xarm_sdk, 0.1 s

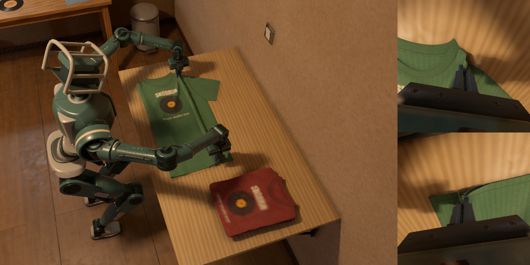R 582 -305 804, -1 1 -100, -100 -1 1, 5. L 580 311 802, -1 0 -100, 100 1 -1, 5. Base. Camera 95 -1263 2387, 23 57 -79, 94 -33 3
right.set_servo_cartesian([581.8, -304.5, 804.0, 179.5, 0.4, -89.4])
right.set_gripper_position(42)
left.set_servo_cartesian([580.1, 310.7, 801.9, -179.7, 0.0, 90.5])
left.set_gripper_position(39)
base.move(0.0, 0.0, 0.0)

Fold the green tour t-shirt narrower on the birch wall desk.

right.set_servo_cartesian([571.4, -305.2, 820.7, 179.5, 0.4, -89.3])
right.set_gripper_position(52)
left.set_servo_cartesian([569.9, 311.0, 818.2, -179.6, -0.1, 90.5])
left.set_gripper_position(51)
base.move(-0.2, 0.1, 0.0)
